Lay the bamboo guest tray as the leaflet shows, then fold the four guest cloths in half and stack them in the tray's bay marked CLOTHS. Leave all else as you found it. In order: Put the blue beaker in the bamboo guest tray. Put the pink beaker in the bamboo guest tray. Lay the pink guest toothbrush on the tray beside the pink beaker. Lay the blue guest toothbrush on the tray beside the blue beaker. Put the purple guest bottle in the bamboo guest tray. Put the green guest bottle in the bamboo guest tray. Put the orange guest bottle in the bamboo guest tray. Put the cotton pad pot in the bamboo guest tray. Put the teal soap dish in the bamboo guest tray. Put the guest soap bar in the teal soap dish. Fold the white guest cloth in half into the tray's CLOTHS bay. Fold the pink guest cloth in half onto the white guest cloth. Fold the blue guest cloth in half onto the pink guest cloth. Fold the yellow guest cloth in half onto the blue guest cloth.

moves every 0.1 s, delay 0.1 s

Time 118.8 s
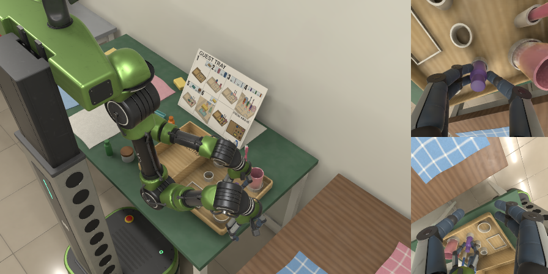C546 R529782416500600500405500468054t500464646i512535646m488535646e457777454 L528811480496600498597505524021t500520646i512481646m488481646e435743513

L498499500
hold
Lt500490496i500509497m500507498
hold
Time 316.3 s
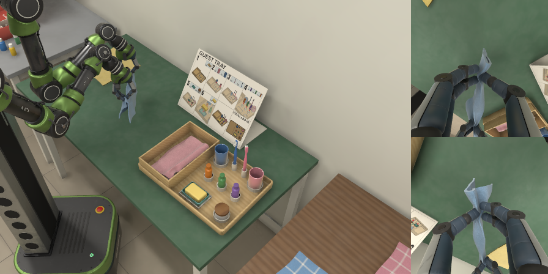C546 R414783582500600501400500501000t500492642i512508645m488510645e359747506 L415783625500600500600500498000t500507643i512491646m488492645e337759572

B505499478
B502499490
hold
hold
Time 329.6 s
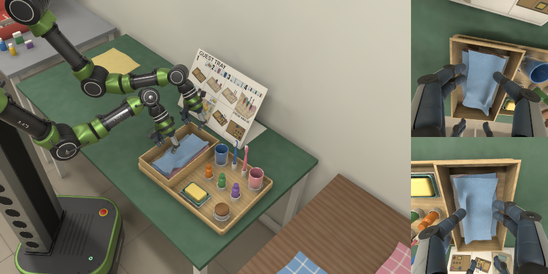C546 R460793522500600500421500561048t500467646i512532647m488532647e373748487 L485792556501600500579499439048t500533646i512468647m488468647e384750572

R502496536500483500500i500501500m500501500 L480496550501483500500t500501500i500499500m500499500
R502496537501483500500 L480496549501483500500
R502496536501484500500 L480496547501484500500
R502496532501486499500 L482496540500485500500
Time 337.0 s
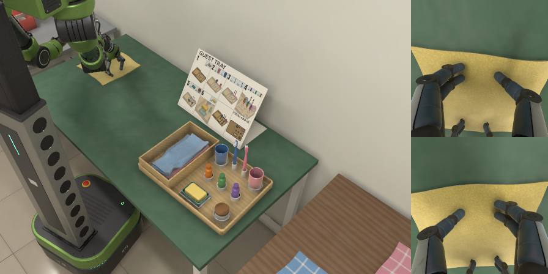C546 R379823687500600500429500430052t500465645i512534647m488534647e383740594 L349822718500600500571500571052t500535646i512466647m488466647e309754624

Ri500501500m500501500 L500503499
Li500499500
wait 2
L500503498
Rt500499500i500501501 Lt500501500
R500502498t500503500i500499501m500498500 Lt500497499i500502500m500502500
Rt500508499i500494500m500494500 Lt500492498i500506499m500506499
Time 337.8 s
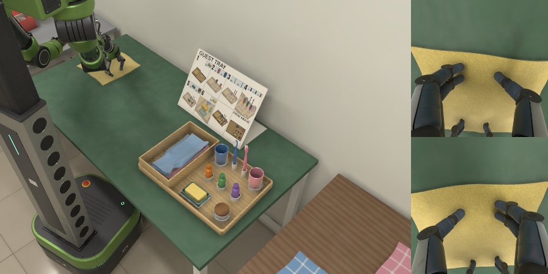C546 R379823687500600500429500430052t500465645i512534646m488534646e383740595 L349823718500600500571500571052t500535645i512465646m488466646e309754624

Rt500514497i500490498m500490498 Lt500487497i500510499m500510499
Rt500513497i500489498m500489498 L500503499t500487498i500511499m500511499
R501503499t500512497i500488498m500488498 Lt500487497i500513498m500513498
Rt500505500i500493500m500492500 Lt500493499i500511499
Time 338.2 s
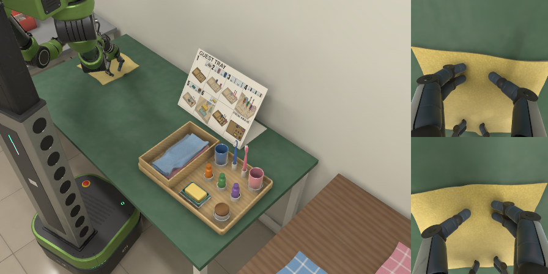C546 R379823687500600500429500430031t500479643i512526645m488527645e383740595 L349823717500600500571500571033t500521643i512471646m488471646e309754624

Rt500501501i500496500m500495500 Lt500498500i500508499m500508499
R502502500t500498502i500498501 Lt500502501i500505500m500505500
Rt500497501m500496500 Lt500503502i500504500m500502501
Rt500495502i500501501m500498501 Lt500506502i500502501m500500501
Rt500492502i500503501m500501501 L502503500t500509503i500499501m500497501
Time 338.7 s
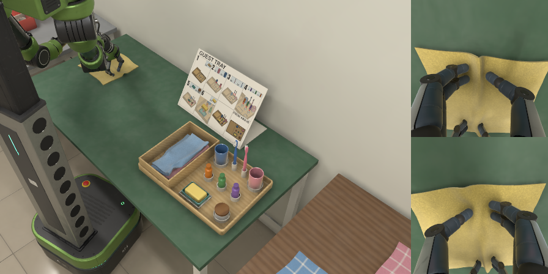C546 R379823687500600500429500430030t500479644i512525646m488527646e383740595 L349823717500600500571500571030t500521644i512473646m488475646e309754624

Rt500492502i500504501m500501501 Lt500509502i500498501m500496501
Rt500492501i500504501m500501500 L501503499t500508502
Rt500492501i500504501m500501500 Lt500508501m500497501
Ri500504501 Lt500507501m500497501
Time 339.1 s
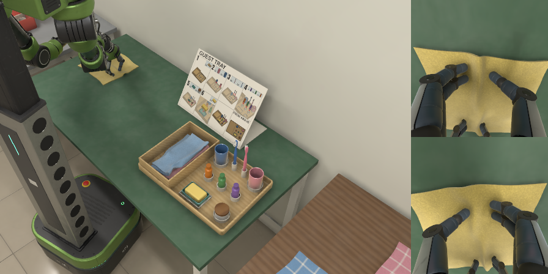C546 R379823687500600500429500430038t500473645i512526646m488529646e383740595 L349823718500600500571500571038t500527645i512471646m488473646e309754624

Rt500494501i500504501 Lt500507501m500496501
Rt500501500i500499500m500499500 L500502498t500499500i500501500m500500501
Rt500507498i500496499m500495499 Lt500493498i500505499m500504499
Rt500512497i500492498m500492498 L501503498t500487497i500509498m500508498
Rt500513497i500490498m500490498 Lt500486497i500511498m500510498
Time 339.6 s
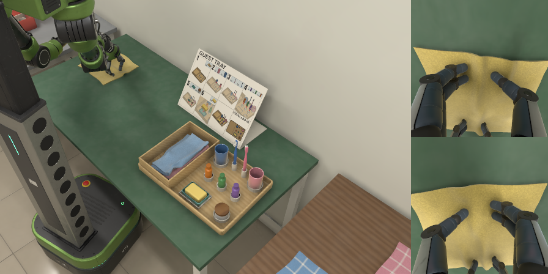C546 R379823688500600500429500430037t500474645i512526646m488529646e383740595 L349823718500600500571500570036t500526644i512472646m488474646e309754624

R501502499t500512497i500489498m500488498 L501503499t500488497i500512498m500511498
Rt500509498i500490498m500488498 Lt500492498i500510498m500510498
Rt500507498i500491498m500488498 Lt500495499i500509499m500509499
R502502500t500503500i500495500m500491499 Lt500499501i500506500m500505500
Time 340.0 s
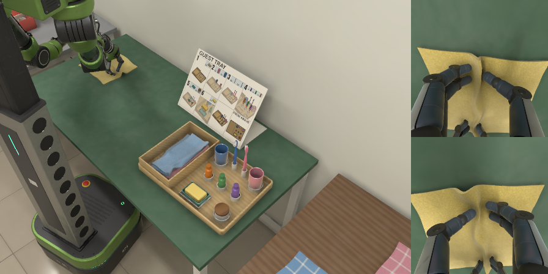C546 R379823687500600500429500430014t500488641i512516644m488522645e383740595 L349823717500600500571500571015t500512641i512480645m488482645e309754624

R501502499t500499502i500499501m500495500 Lt500502502i500503500m500502500
R501502499t500497502 L501503499t500503502i500503500m500502500
R501503499t500496502i500501501m500497500 Lt500504502i500502500m500501500
Rt500496502m500498501 Lt500504502i500501501m500500501
Ri500502502
Rt500495502i500504502m500499501 Lt500505502i500500501m500499501
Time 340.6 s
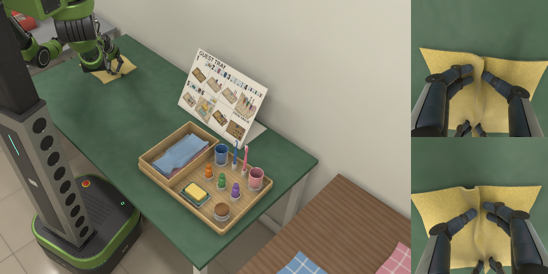C546 R379823687500600500429500430014t500486644i512514645m488519646e383740595 L349823717500600500571500571016t500514644i512480646m488482646e309754624

Rt500495502 L501503499t500506502i500501501m500499501
Rt500495502i500505502 Lt500507502
Rt500497501i500502501m500501500 L501503499t500503501i500500501
R501503499t500502499i500499500m500497499 Lt500495499i500504499m500504499
Rt500507498i500495499m500494499 Lt500489496i500509497m500508497
Rt500509497i500493498m500491498 L501503499t500486494i500512496m500511496
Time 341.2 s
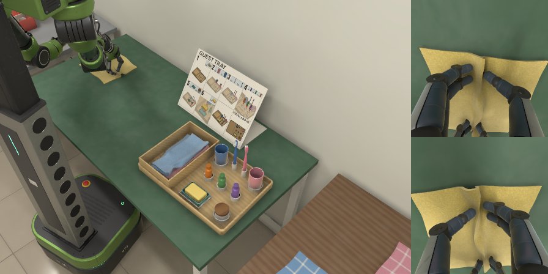C546 R379823687500600500429500430014t500485644i512514645m488520646e383740595 L349823718500600500571500571017t500515644i512480646m488482646e309754624

Rt500511496i500491497m500489497 Lt500489495i500512496m500511496
Rt500509496i500491497m500488497 Lm500508498
Rt500508497m500489497 Lt500495499i500509498
Ri500491497 L501502500
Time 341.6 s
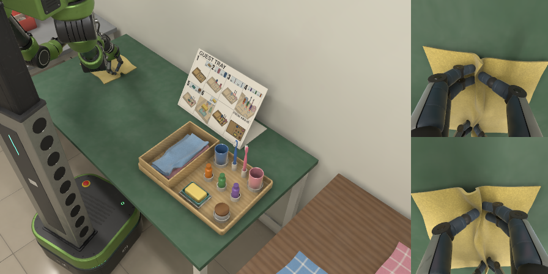C546 R379823687500600500429500430004t500492642i512511645m488516645e383740595 L349823717500600500571500571003t500506640i512485645m488488644e309754624

L501503500m500508498
Rm500491498 Lt500494498i500510497
Lm500509497
hold
R502503499t500508496i500491497m500491497 Lt500493497
L501502500
hold
L501503499
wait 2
R502502499 L501502500i500510497
R502501499 L501501500
R502499499 L501499500
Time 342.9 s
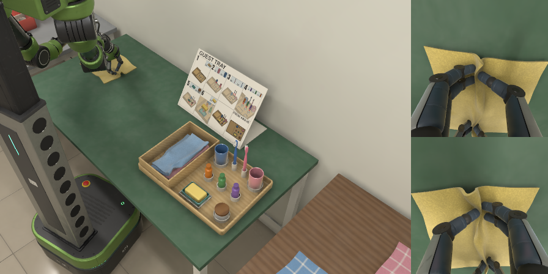C546 R379823687500600500429500430003t500492642i512511645m488514645e383740595 L349823717500600500571500571002t500505641i512485645m488488645e309754624

R502497499t500508497 L501496499
R501493499 L501493499i500510497m500509497
R501489499i500491497 L500489499m500509497
R500485498m500492497 L500485499i500509497
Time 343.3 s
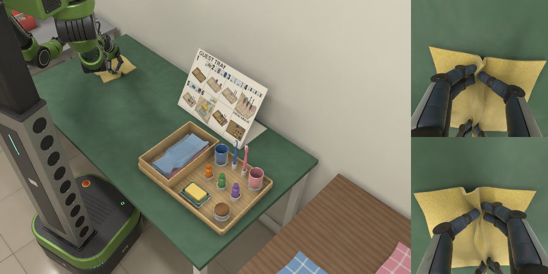C546 R379822688500600500429500430002t500493642i512510645m488513645e383741594 L349821718500600500571500570000t500506642i512488645m488489645e309755624

R500482497t500509496 L500482498t500492497m500509497
R500480498i500490496m500492497 L500479498
R501477498 L500477499i500509497
R501475499 L500475500
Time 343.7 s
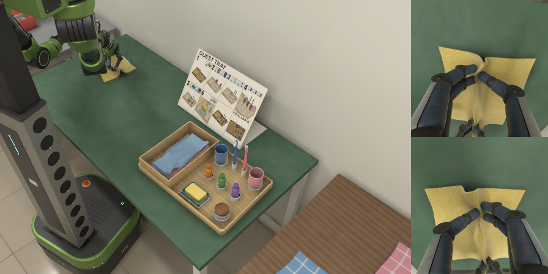C546 R379816687500600500429500430001t500493642i512510645m488512645e383742592 L349815717500600500571500570000t500506642i512488646m488489645e309755623

R501473499 L500473500t500491496i500510496m500510496
R500473499 L500472499
R500472498 L500471499
R500472498 L500472499
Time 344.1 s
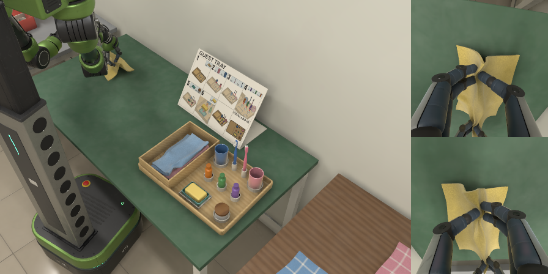C546 R379807688500600500429500430001t500493642i512510645m488512645e384743590 L349807718500600500571500571000t500506642i512488646m488489645e309755623

R501472498 L500472499
R501472499 L501472499
R501472499 L501472499
R500472499 L500471499
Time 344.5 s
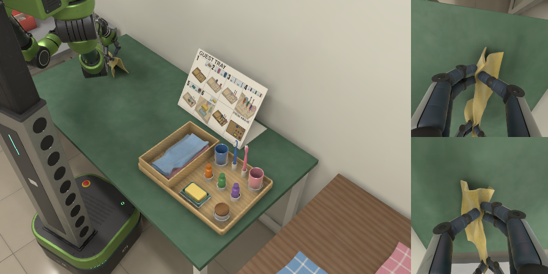C546 R379798687500600500429500430001t500493642i512510645m488512645e384743590 L349798718500600500571500571000t500506642i512488646m488489645e309755624

R500472499 L500472498
R500472499 L500472498
R500473498 L500473499
R501476498 L500475499
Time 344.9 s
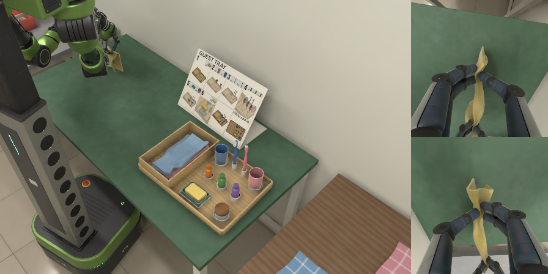C546 R379789688500600500429500430001t500493642i512510645m488512645e383743590 L349789718500600500571500570000t500506642i512488646m488489645e310754625

R501479498 L500479499
R501485498 L500484499
R501489499 L500489499
hold
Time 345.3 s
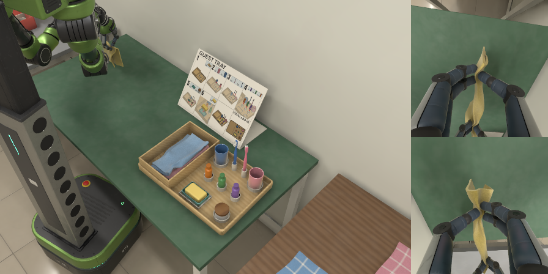C546 R379784687500600500429500430001t500493642i512510645m488512645e383742591 L349783718500600500571500571000t500506642i512488646m488489645e310753627

R500496499
hold
hold
hold
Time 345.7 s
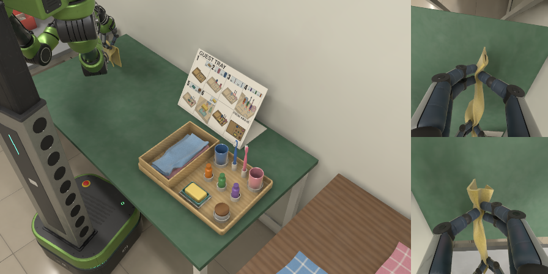C546 R379783688500600500429500430001t500493642i512510645m488512645e383742591 L349783718500600500571500571000t500506642i512488646m488489645e310753627

hold
hold
hold
hold
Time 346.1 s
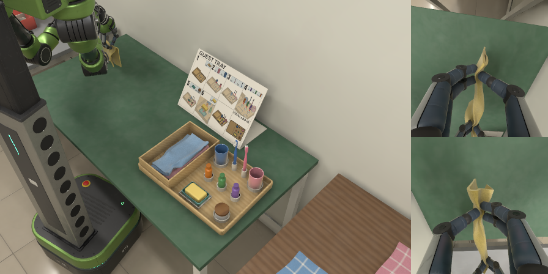C546 R379783688500600500429500430001t500493642i512510645m488512645e383742591 L349783718500600500571500571000t500506642i512488646m488489645e310753627

hold
hold
hold
hold
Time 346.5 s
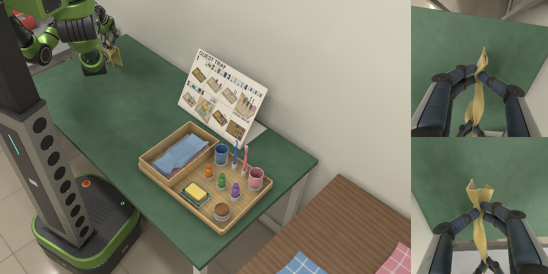C546 R379783688500600500429500430001t500493642i512510645m488512645e383742591 L349783718500600500571500571000t500506642i512488646m488489645e310753627

hold
hold
hold
hold
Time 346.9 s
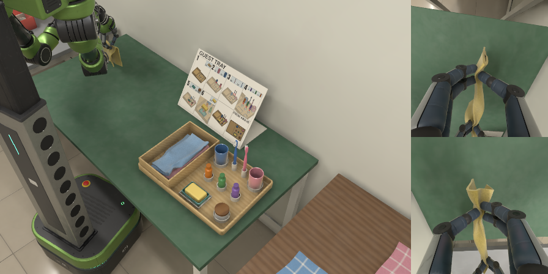C546 R379783688500600500429500430001t500493642i512510645m488512645e383742591 L349783718500600500571500571000t500506642i512488646m488489645e310753627

hold
hold
hold
hold
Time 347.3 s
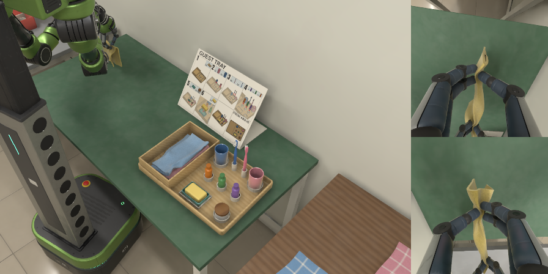C546 R379783688500600500429500430001t500493642i512510645m488512645e383742591 L349783718500600500571500571000t500506642i512488646m488489645e310753627

hold
R499500495500501500500 L500499497500501500500
R498500492500502500500 L500500494500502500500
R494502485500504500500 L499501490500504500500
R491503478500506500500 L498502485500507500500
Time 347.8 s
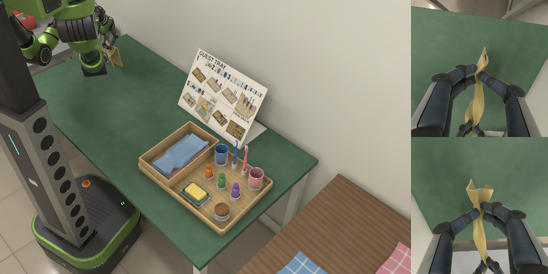C546 R378783686500600500427500431001t500493642i512510645m488512645e383743590 L349783717500600500572500569000t500506642i512488646m488489645e310754626

R487504470500509500500 L496503479500509500500
R484505464500511500500 L496504475500512500500
R481506459500513500500 L495506471500513500500
R479507457500514500500 L496506469500514500500
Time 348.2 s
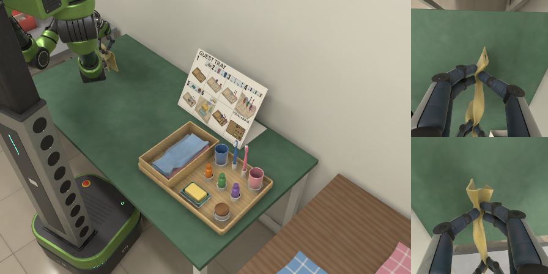C546 R374785677500600500421500438001t500493642i512509645m488512645e382746585 L348784711500600500579500562000t500506642i512488646m488489645e308755622

R478507457500514500500 L496507468500514500500
R479507458499514500500 L496506470500514500500
R482506463499512500500 L497505473500512500500
R485504469499510500500 L497505477500510500500
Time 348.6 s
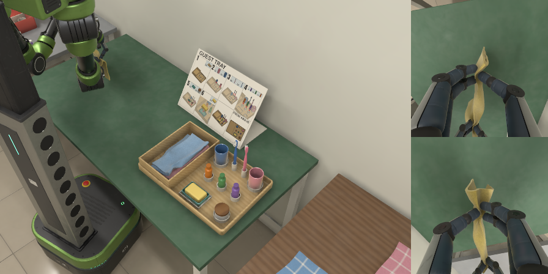C546 R366787662500600500412500453001t500493642i512509645m488512645e380751575 L346787700500600500588500547000t500506642i512488645m488490645e305758613

R489503478500508500500 L498503482500508500500
R492502484 L499502488
R495501491500503500500 L500501493500503500500
R498500495 L500500496
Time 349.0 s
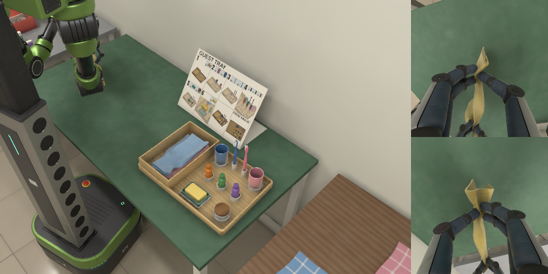C546 R363788657500600501409501459000t500493642i512509645m488512645e380752572 L346788695500600500591500541000t500505642i512488645m488490645e304758609

hold
hold
hold
hold
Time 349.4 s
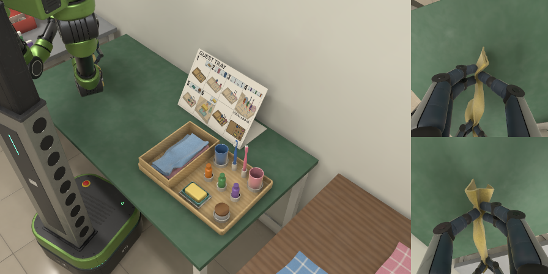C546 R363788656500600500409500459000t500493642i512509645m488512645e380752572 L346788695500600500592500540000t500505642i512488645m488490645e304758609

hold
hold
B500500498
B499499492
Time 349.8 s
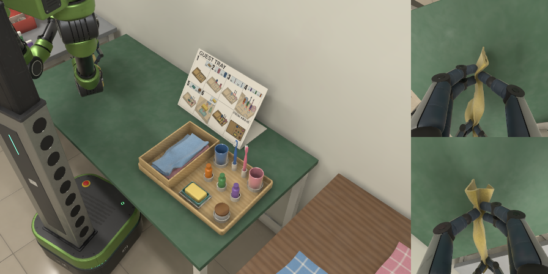C546 R363788656500600500408500460000t500493642i512509645m488512645e380752572 L346788695500600500592500540000t500505642i512488645m488490645e304758609

B497498483
B495497474
B493496466
B492495458
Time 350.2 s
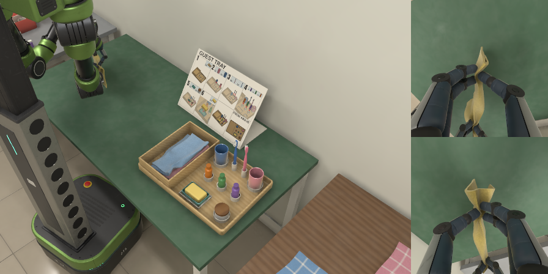C546 R371788652500600500406500467000t500493642i512509645m488512645e381752566 L357788692500600500594500533000t500505642i512488645m488490645e309758609

B491494450
B489494443
B488493437
B487492432
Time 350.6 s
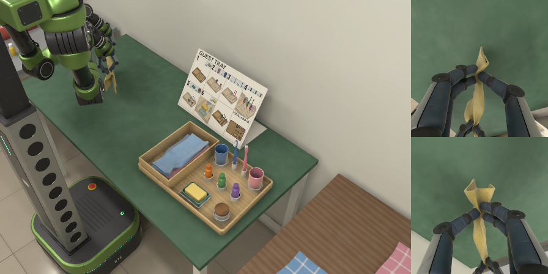C546 R388789639500600500401500483000t500493642i512509645m488512645e383752553 L381788681500600500599500516000t500505642i512488645m488490645e319758608

B486492428
B485492424
B485492422
B485492420
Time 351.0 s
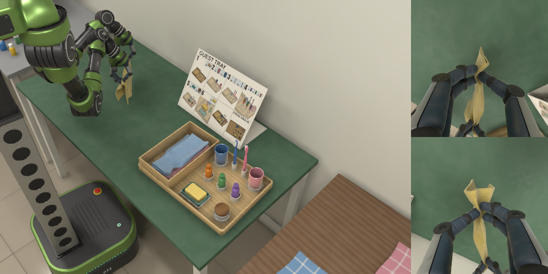C546 R406788617500600500400500506000t500493642i512509645m488512645e382752534 L409788660500600500600500493000t500505642i512489645m488490645e332758603

B485491420
B485491420
B485492422
B485492424
